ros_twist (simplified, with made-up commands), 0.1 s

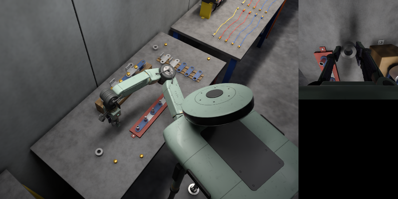R 556 243 88, 2 0 -100, 97 22 2, 42. Base. Camera -113 471 1259, 47 -33 -81, -58 -82 0

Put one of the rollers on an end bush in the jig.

twist: {linear: {x: -0.156, y: -0.183, z: 0.022}, angular: {x: 0.01, y: 0.00, z: 0.16}}
gripper: {position: 0.033}
cmd_vel: {linear: {x: 0.000, y: 0.000}, angular: {z: 0.00}}
